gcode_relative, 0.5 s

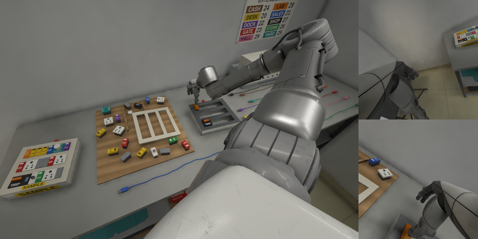R 473 -681 88, 3 -2 -100, 80 -59 4, 73, tips 11 6 134, 26 95 136, 6 96 135, -11 45 68. L 406 560 310, 0 0 -100, -100 0 0, 104, tips 9 10 133, 25 -112 135, 6 -113 135, -11 -113 131. Base. Head -52 46. Camera 102 -66 642, 42 -55 -72, -79 -61 0

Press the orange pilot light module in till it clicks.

T1 G91 G1 X1.0 Y0.2 Z-20.2 A0.0 B0.0 C0.0 S75.6
T1 M100 (ring) -0.7 -1.5 0.9
T2 G91 G1 X-0.8 Y1.6 Z-0.4
